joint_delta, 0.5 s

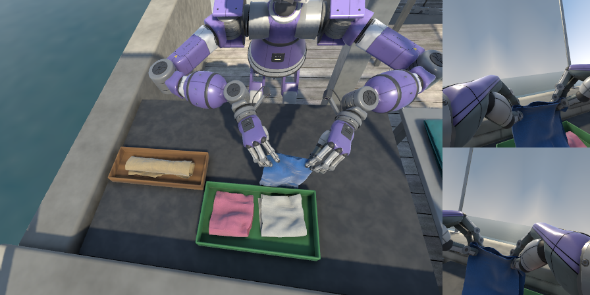R joints 103 45 -76 121 14 -52 96, 586 -12 1059, 48 53 -70, 82 0 57, 0, tips 13 41 125, 26 48 125, 2 51 127, -13 47 122. L joints 94 59 -66 121 21 -37 88, 586 90 1058, 46 -58 -67, -82 0 -57, 0, tips 17 -43 123, 21 -58 125, 4 -57 124, -12 -53 122. Torso joints 395. Base. Camera 909 -49 1647, -51 -16 -85, -14 98 -11

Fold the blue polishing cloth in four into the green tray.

R445459508386395593508501t505528488i493487494m502489494r500501500 L456441504385391581514500t501478489i499517493m500505498r500500500 B500500500
